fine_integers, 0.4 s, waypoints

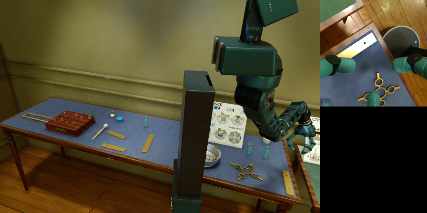R 498 289 235, -9 -33 -94, -96 -23 17, 56, tips 0 -36 142, 31 18 142, -31 18 142. Base. Camera -201 -725 956, -5 90 -44, 100 7 3
49826,28874,23516,22301,-17133,1930,5577,0,-3617,14183,3127,1806,14186,-3142,1814,14171,0,0,0

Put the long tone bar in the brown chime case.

49881,28892,13283,22301,-17131,1926,5579,0,-3634,14185,3168,1798,14196,-3181,1806,14181,-2,0,1
